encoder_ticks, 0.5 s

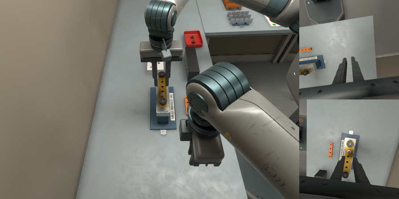R joints 109 14 -95 81 -72 92 -24, 639 -17 188, 0 0 -100, 100 0 0, 28. L joints 122 48 -102 102 113 -97 53, 564 287 240, 0 -1 -100, 0 100 -1, 16. Torso joints 551. Base. Camera 647 477 729, 5 -61 -79, -100 -1 -5
3292,2212,964,2971,1234,3098,1780,28,3439,2593,883,3213,3337,947,2657,16,551,0,0,2048

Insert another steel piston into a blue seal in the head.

3297,2376,952,2999,1215,3130,1648,28,3439,2593,883,3213,3336,947,2656,16,552,0,0,2048
